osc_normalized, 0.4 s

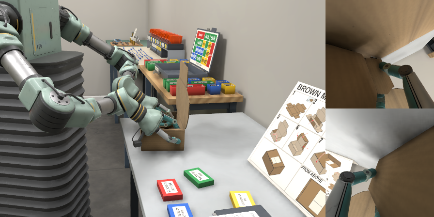R 596 -57 43, 77 24 -59, -24 97 8, 9, tips 0 -16 144, 9 6 144, -9 7 144. L 544 149 28, 76 17 -62, -20 98 2, 0, tips 0 7 145, 0 -6 143, -9 -5 147. Base. Camera 703 -1127 478, -14 95 -29, 99 15 2

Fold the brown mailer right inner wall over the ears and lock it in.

[-0.004, 0.000, -0.103, 0.024, 0.007, 0.007, 0.91, 0.000, 0.006, 0.004, -0.003, -0.007, -0.002, 0.003, -0.009, 0.000, -0.002, 0.000, 0.002, 0.000, 0.000, 0.000, 0.54, 0.000, 0.000, 0.000, 0.000, 0.000, 0.000, 0.000, 0.000, 0.000, 0.000, 0.000, 0.000]
